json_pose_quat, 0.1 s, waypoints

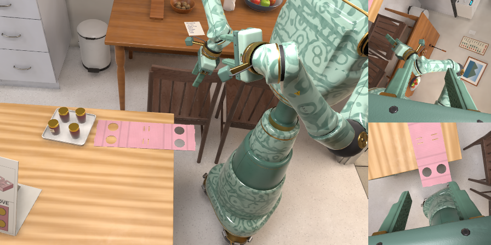R 406 -122 378, 26 -8 -96, -33 -94 -1, 58. L 477 138 722, 4 -87 -50, 5 -50 87, 50. Base. Camera 860 709 1225, -30 -57 -76, -93 34 11
{"right": {"position": [0.406, -0.122, 0.378], "rotation": [0.020, 0.977, -0.166, 0.135], "gripper": 0.058}, "left": {"position": [0.477, 0.138, 0.722], "rotation": [0.500, 0.865, 0.033, 0.004], "gripper": 0.050}, "base": [0.000, 0.000, 0.000]}

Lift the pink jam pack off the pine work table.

{"right": {"position": [0.406, -0.123, 0.338], "rotation": [0.019, 0.976, -0.166, 0.136]}, "left": {"position": [0.477, 0.138, 0.683], "rotation": [0.502, 0.864, 0.032, 0.004]}}
